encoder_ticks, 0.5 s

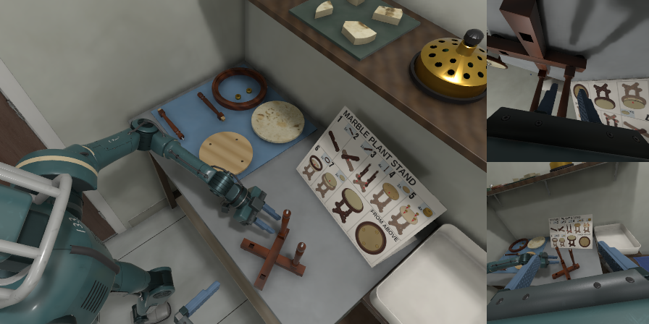R joints 50 58 -7 142 -107 73 31, 407 -175 442, 78 55 -29, 58 -82 1, 110. L joints 49 45 -66 100 43 -34 21, 572 113 93, 65 -51 -56, 62 78 1, 38. Torso joints 403. Base. Camera 395 -286 1073, 12 54 -83, 98 -22 -1
2612,2711,1974,3660,835,2882,2400,110,2603,2563,1292,3190,2541,1667,2288,38,403,0,0,2048

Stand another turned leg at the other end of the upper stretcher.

2611,2711,1974,3660,835,2881,2400,110,2602,2802,1296,3382,2575,1549,2241,38,403,0,0,2048
